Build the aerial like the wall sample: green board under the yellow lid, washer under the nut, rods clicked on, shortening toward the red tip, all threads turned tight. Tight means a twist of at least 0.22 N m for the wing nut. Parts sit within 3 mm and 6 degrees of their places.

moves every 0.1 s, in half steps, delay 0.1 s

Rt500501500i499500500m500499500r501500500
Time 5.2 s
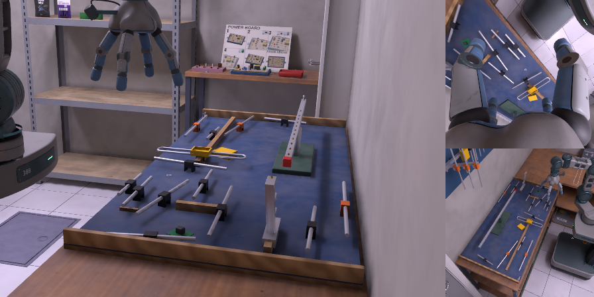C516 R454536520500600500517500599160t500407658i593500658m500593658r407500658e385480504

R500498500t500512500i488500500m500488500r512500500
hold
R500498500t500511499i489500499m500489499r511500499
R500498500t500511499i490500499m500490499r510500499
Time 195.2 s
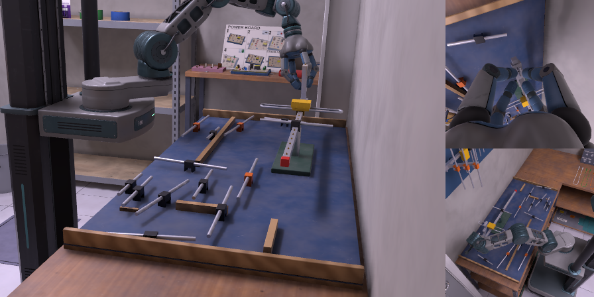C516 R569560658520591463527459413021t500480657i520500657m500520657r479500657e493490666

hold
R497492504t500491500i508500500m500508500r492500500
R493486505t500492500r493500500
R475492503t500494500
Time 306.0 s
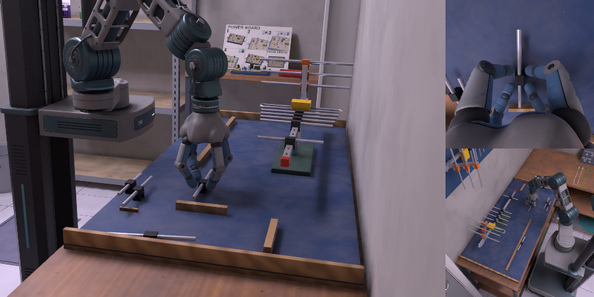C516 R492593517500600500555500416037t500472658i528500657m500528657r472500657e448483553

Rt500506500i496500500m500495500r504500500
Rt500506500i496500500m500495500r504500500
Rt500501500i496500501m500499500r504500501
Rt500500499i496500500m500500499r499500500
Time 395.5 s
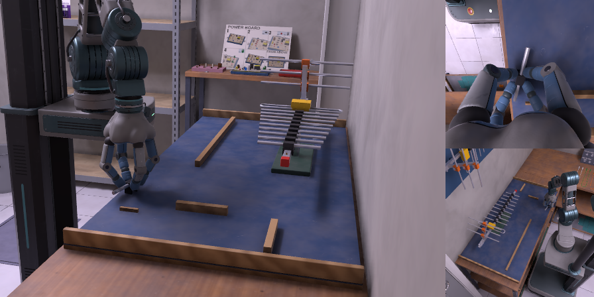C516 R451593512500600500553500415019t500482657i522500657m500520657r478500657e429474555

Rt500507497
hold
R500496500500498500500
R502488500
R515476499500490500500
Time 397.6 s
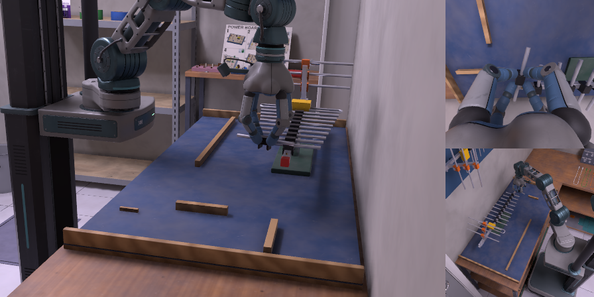C516 R530563506500600501580500560019t500482657i522500657m500520657r478500657e474494551

R548504493498472500500
R523506496498484500500
R509502498
hold
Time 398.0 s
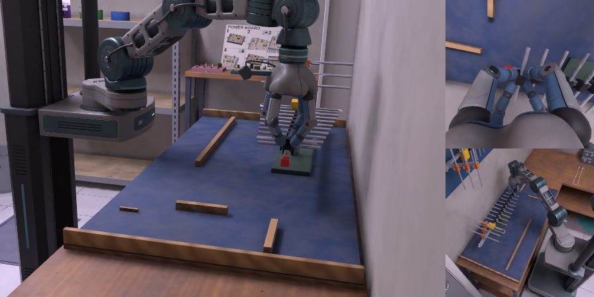C516 R536564505499600501571500571019t500482657i522500657m500520657r478500657e481500550

hold
hold
R500502500
R502508500498502498500
R502512500
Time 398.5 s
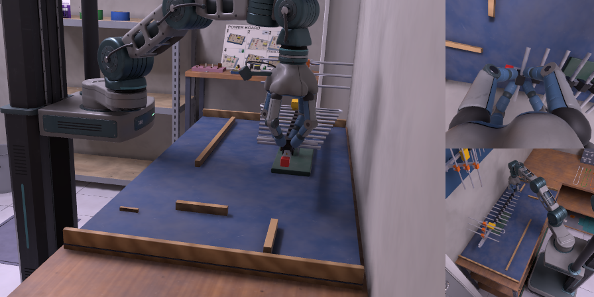C516 R537564505500600500571500570019t500482657i522500657m500520657r478500657e480500550

R500510500
R500510500
R500512500
R500512500
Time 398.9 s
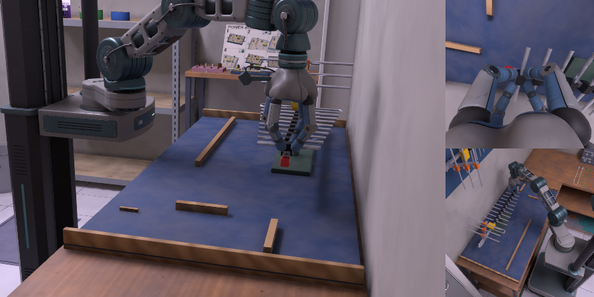C516 R537567505501600500571500570019t500482657i522500657m500520657r478500657e480500550

R500510500
R500508500
hold
hold
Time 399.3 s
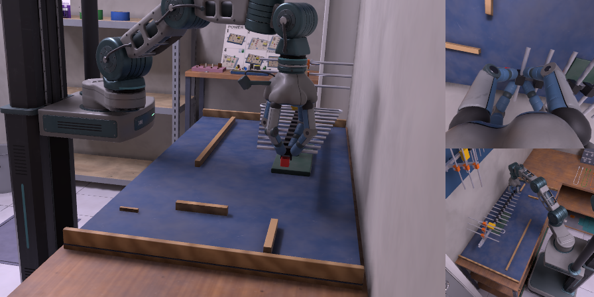C516 R537568505501600500571500570019t500482657i522500657m500520657r478500657e480500550

Rt500504498i490500495m500492496r509500496
R500498500t500501500i497500499m500497499r503500499
R502492502t500499500i501500500m500501500r499500500
R502484502t500497500i503500500m500503500r497500500
R500476502t500495500i505500500m500505500r495500500
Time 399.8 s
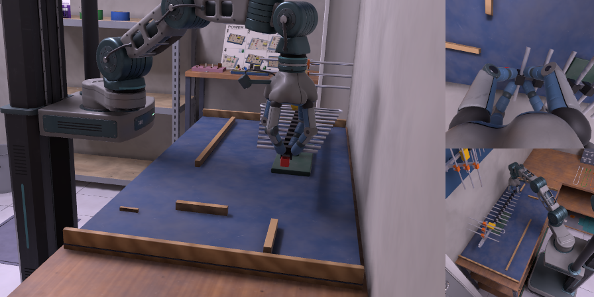C516 R537567505501600500571500570022t500480657i523500657m500521657r477500657e480500550

R500472500t500492500i506500500m500506500r494500500
R500482500t500494500i503500500m500504500r498500500
R500494500t500497500
Ri499500500
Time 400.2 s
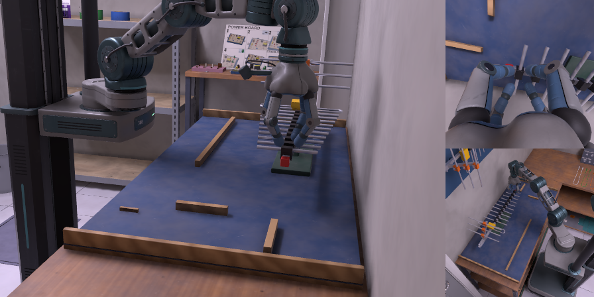C516 R537563505501600500571500570036t500472657i528500657m500527657r473500657e480499551

Rt500505500i495500500m500495500r504500500
Rr504500500
Rt500505500i495500500r504500500
Rt500505500i495500500m500495500r504500500
Rt500505500i495500500m500495500r504500500
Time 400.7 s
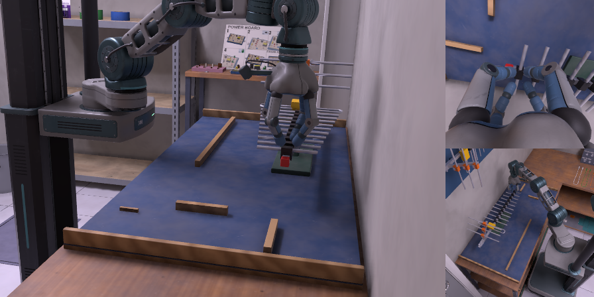C516 R537563505501600500571500570024t500479657i522500657m500522657r477500657e480499551

Rt500505500i495500500m500495500r504500500
Rt500505500i495500500m500495500r504500500
Rt500505500i495500500m500495500r504500500
Rt500505500i495500500m500495500r505500500
